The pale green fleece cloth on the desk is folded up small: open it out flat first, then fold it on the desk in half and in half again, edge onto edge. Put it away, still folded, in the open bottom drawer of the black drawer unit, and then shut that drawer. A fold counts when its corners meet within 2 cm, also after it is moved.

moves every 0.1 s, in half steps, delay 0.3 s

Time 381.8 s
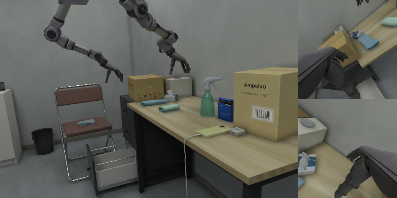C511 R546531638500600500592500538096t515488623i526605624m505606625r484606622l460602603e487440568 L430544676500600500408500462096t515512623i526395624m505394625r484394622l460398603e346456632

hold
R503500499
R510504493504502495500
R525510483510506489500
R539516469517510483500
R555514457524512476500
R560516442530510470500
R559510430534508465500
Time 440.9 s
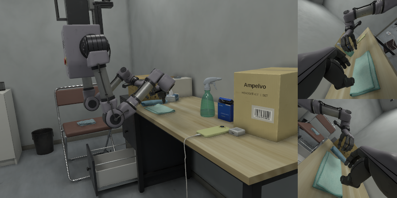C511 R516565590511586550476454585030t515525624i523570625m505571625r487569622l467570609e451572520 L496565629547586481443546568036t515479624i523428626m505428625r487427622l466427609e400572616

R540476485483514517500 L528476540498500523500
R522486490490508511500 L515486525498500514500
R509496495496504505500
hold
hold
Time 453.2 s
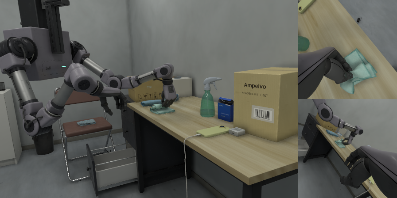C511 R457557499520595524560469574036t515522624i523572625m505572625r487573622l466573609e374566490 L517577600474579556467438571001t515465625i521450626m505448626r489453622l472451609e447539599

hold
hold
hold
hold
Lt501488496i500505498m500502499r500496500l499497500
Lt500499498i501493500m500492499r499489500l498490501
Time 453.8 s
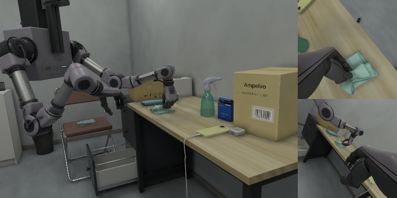C511 R457557500520595524560469574036t515522624i523572625m505572625r487573622l466573609e374566490 L518579598474579556467438571001t515465625i521450626m505448626r489453622l472451609e448538597

Lt500509500i501485501m500487500r498477502l496482501
Lt500512500i502482500m500486499r499484501l496481500
Lt500512501i501485499m500488500r499492499l497488499
Lt500505500i501493499r500496498
Lm500497500
Li500501500l500499500
Li500501500
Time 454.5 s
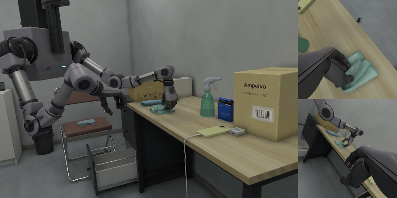C511 R457557499520595524560469574036t515522624i523572625m505572625r487573622l466573609e374566490 L518579598474579556467438571027t515474624i522432626m505434625r488434623l467432610e448538597

hold
L501500498
L502500496
hold
L502498496
L504498491495500497500
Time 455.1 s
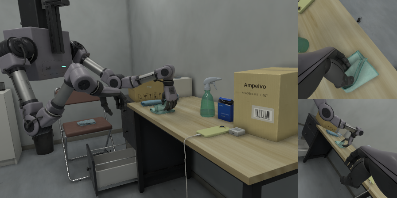C511 R457557500520595524560469574036t515522624i523572625m505572625r487573622l466573609e374566490 L518579598474579556467438571030t515476624i522431625m505431625r487430621l467430609e448538597

L508498484486500493500
L510500478476500489500
L511500472469500486500
L513498468466500484500
L514496469464500483500t500501500i500499500m500499500r500499500l500499500
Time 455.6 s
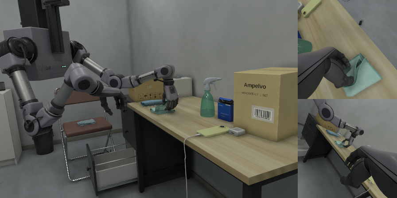C511 R457557499520595524560469574036t515522624i523572625m505572625r487573622l466573609e374566490 L519579595476583550465444575030t515476624i522431625m505431625r487430621l467430609e448538598

L513488477467494485500
L508478484470486484500r500499500l500499500
L504466491474478486500t500503500i500497500m500497500r500497500l499497500
L500460496475474486500t500501500i500499500m500499500r500499500l500499500
L496460503476472485500t500504500i500496500m500496500r500496500l499496500
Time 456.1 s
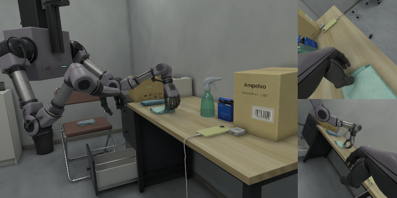C511 R457557499520595524560469574036t515522624i523572625m505572625r487573622l466573609e374566490 L523577586489597523456475586031t515476624i523430625m505430625r487430621l467429609e444544604

L489466508480470486500t500501500i500499500m500499500r500499500l500499500
L483474512486468491500t500504500i500496500m500497500r500497500l499497500
L481480513495464497500t500501500i500499500m500499500r500499500l500499500
L478486514498462499500t500503500i500497500m500497500r500497500l499497500
L475490517500462500500t500501500i500499500m500499500r500499500l500499500
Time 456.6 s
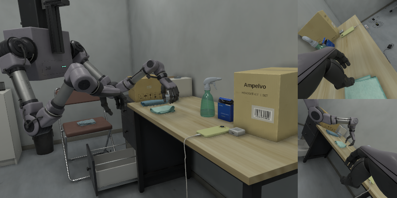C511 R457557500520595524560469574036t515522624i523572625m505572625r487573622l466573609e374566490 L522568586500600501434499575038t515479624i523427625m505426625r487426621l466426609e437552612

L470492521502462501500t500503500i500497500m500497500r500497500l499497500
L469492523501462503500t500501500i500499500m500499500r500499500l500499500
L470492521500462500500t500503500i500497500m500497500r500497500l499497500
L470492521500462500500t500501500i500499500m500499500r500499500l500499500
L470492521502462501500t500503500i500498500m500498500r500497500l499498500
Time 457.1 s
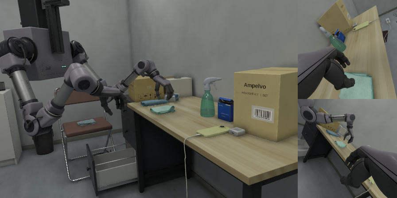C511 R457557500520595524560469574036t515522624i523572625m505572625r487573622l466573609e374566490 L516564590500600500412500548044t515482624i523423625m505423625r487423621l466423610e429558612

L469492523502462501500t500501500r500499500l500499500
L470492521500462500500t500503500i500497500m500498500r500497500l499498500
L470494521500462500500t500501500i500499500m500499500r500499500l500499500
L470492521502462501500t500503500i500498500m500497500r500498500l499498500
L470492521501462503500t500501500i500499500m500499500r500499500l500499500
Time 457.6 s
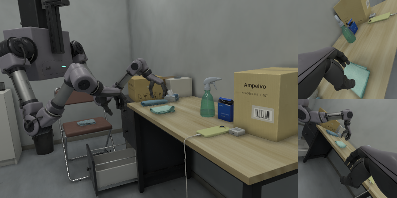C511 R457557499520595524560469574036t515522624i523572625m505572625r487573622l466573609e374566490 L508562596500600500401500515049t515485624i523421625m505421625r486421621l465420610e421562608

L474492519499468502500t500503500i500498500m500498500r500498500l500498500
L480494515500474500500
L489498508502486501500
L496500503
hold
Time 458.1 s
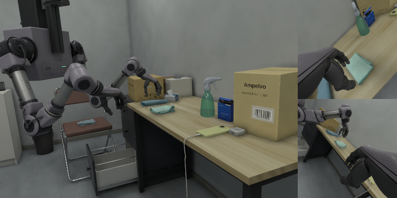C511 R457557499520595524560469574036t515522624i523572625m505572625r487573622l466573609e374566490 L500560602500600499402500482054t514488624i524419625m505419625r486418621l465418610e416564603

L502500501500500500500
L500500500
L500500500t501499500i500501500m500501500r500501500l500501500
L517506497500496500500
L541516493499490502500
L566526487500486504500
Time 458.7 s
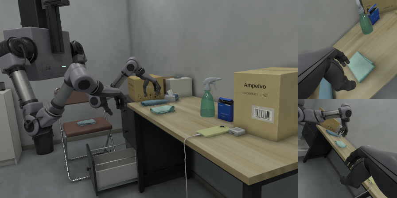C511 R457557500520595524560469574036t515522624i523572625m505572625r487573622l466573609e374566490 L499560602500600500403500478056t514489624i524418625m505418625r486418621l465418610e415564601

L585532482500482504500
L594534482499478502500
L594536482499478502500
L577540485499482502500
L554544488497488501500
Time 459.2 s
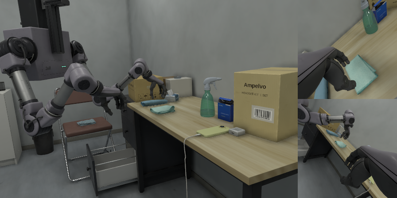C511 R457557500520595524560469574036t515522624i523572625m505572625r487573622l466573609e374566490 L511565600497600499405497468054t515488624i524419625m505419625r486419621l465419610e423560600

L529546494498494499500
L511544496
L501536498
L500528500
L500514500
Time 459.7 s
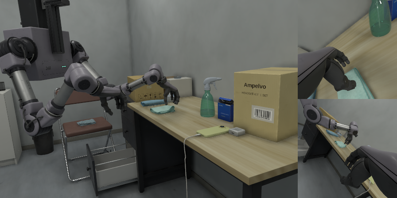C511 R457557500520595524560469574036t515522624i523572625m505572625r487573622l466573609e374566490 L529576597495600498411494456054t515488624i524419625m505419625r486419621l465419610e433553598

hold
L500500500
Lt500499500i500501500m500501500r500501500
Lt500495500i500505500m500504500r500504500l501503500
Lm500505500r500505500l501504500
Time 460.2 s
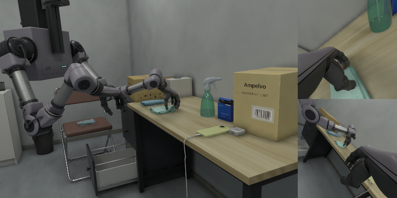C511 R457557499520595524560469574036t515522624i523572625m505572625r487573622l466573609e374566490 L529582597496600498410495456054t515488624i524419625m505419625r486419621l465419610e432554598

Lt500495500i500505500m500505500r500505500l501504500
Lt500496500i500505500m500505500r500505500l501504500
Lt500496500i500505500m500505500r500505500l501504500
Lt500496500i500505500m500505500r500505500l501504500
Lt500496500i500505500m500505500r500505500l501504500
Lt500496500i500505500m500505500r500505500l501504500
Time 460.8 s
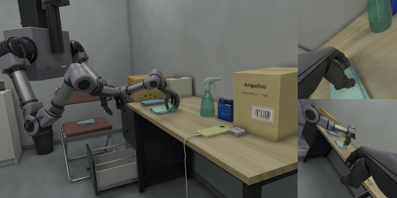C511 R457557499520595524560469574036t515522624i523572625m505572625r487573622l466573609e374566490 L529582597496600498410495456041t515482624i523426625m505426625r487425622l466424610e432554598

Lt500496500i500505500m500505500r500505500l501504500
Lt500496500i500505500m500505500r500505500l501505500
Lt500496500i500505500m500505500r500505500l501505500
Lt499496500i500505500m500505500r500505500l501505500
Lt499495500i500505500m500505500r500505500l501506500
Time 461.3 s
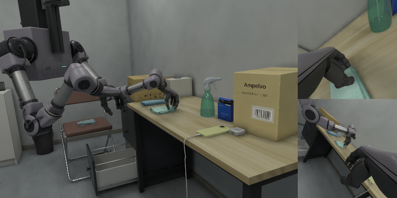C511 R457557499520595524560469574036t515522624i523572625m505572625r487573622l466573609e374566490 L529582597496600498410495456028t516476624i522433625m505433625r487433621l467430610e432554598

Lt500495500i500505500m500505500r500505500l501506500
Lt500495500i500505500m500505500r500505500l501506500
Lt500495500i500505500m500505500r500505500l501506500
Lt500495500i499505500m500505500r500505500l501506500
Lt500495500i499506500m500505500r500505500l501506500
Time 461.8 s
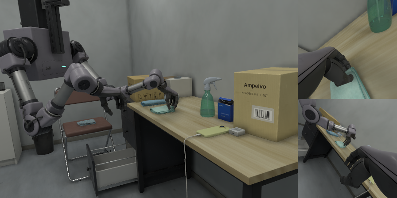C511 R457557500520595524560469574036t515522624i523572625m505572625r487573622l466573609e374566490 L529582597496600498410495456014t515470624i522441625m505441625r488440622l469439610e432554598

Lt500495500i499506500m500505500r500505500l501506500
Lt500494500i499506499m500505500r500505500l501506500
Lt500493499i499506498m500506499r500505500l501505499
Lt500495499i500504499m500502499r500505500
Lt501488497i499507498m500504498
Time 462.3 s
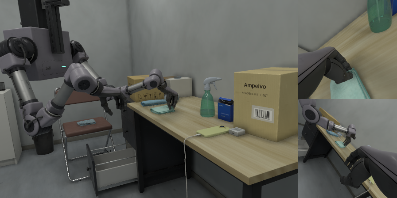C511 R457557500520595524560469574036t515522624i523572625m505572625r487573622l466573609e374566490 L529582597496600498410495456003t515465625i521447626m505447626r489448622l471447610e432554598

Lt502483494i499510496m500505497
Lt502480493i499512496m500506497
hold
hold
hold
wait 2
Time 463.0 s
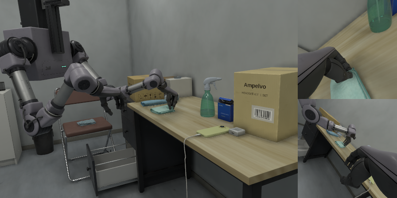C511 R457557500520595524560469574036t515522624i523572625m505572625r487573622l466573609e374566490 L529581597496600498410495456001t515464625i521449626m505448626r489453622l472451609e432554598

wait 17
Lt502482494i499510496m500505497r500499500l500499501
L500498500t501490496i500503498m500499498r499493500l499494501
Lt501501498i501492500m500491499r499487500l497487501
Lt500507499i501486500m500488499r499485500l497486500
L500498500t500508500i501487500m500489500l498488500
L500494500t500502501i500497500m500499501r500499500l500499499
L500482500t500501500i500500499m500500501r500499500l500499500
L500470500t500502500i500499499m500498500r500496500l499497500
L494454499t500507500i501493500m500493500r499491500l498492500
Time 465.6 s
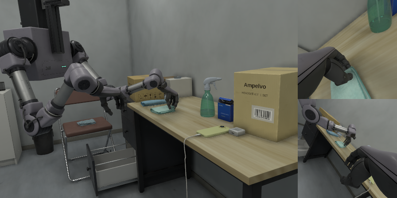C511 R457557500520595524560469574036t515522624i523572625m505572625r487573622l466573609e374566490 L529581597496600498410495456017t515469624i522437626m505437625r488438622l469437610e432554598

L481446498t500510500i501490500m500490499r499489500l498491500
L453448498504502497500t500511500i501489500m500489500r499489500l498490500
L431460497504504495500t500512500i501489500m500488500r499489500l498489500
L429476496503504495500t500511500i501490500m500490500r499490500l498491500
L446484497502504496500m500493500l499493500
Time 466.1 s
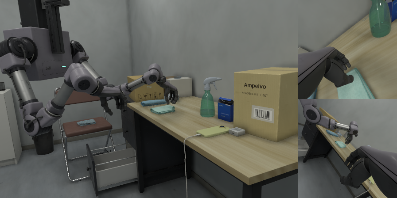C511 R457557500520595524560469574036t515522624i523572625m505572625r487573622l466573609e374566490 L528572597496600498410495456028t515475624i522431625m505432625r487431622l467431609e433553597

L471490500
hold
hold
hold
L506524507
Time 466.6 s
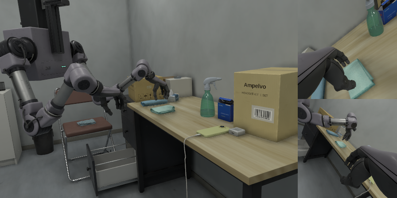C511 R457557499520595524560469574036t515522624i523572625m505572625r487573622l466573609e374566490 L513565596500600500409500458055t515488624i524418625m505418625r486418622l465418610e422559594

L511546514500498500500
L509560518500496500500
L507560512
L506554507
L503546504
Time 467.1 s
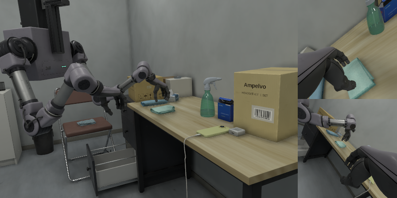C511 R457557499520595524560469574036t515522624i523572625m505572625r487573622l466573609e374566490 L514569597500600500409500458056t515489624i524418625m505418625r486418622l464417610e422560596

L500536500
L500526500
L500516500
hold
Lt501495500i500503500m500503500r500503500l500502500
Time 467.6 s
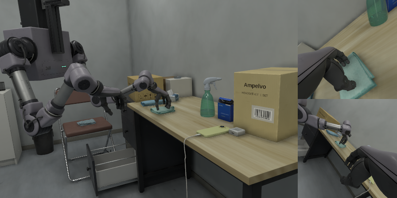C511 R457557500520595524560469574036t515522624i523572625m505572625r487573622l466573609e374566490 L516582599500600500410500457056t515489624i524418625m505418625r486418622l464417610e418562599

Lt501494500i500505500m500504500r500505500l501504500
hold
Lt500495500i500505500m500504500r500505500l501503500
Lt500495500i500505500m500504500r500505500l501503500
Lm500504501r500505500l501503500
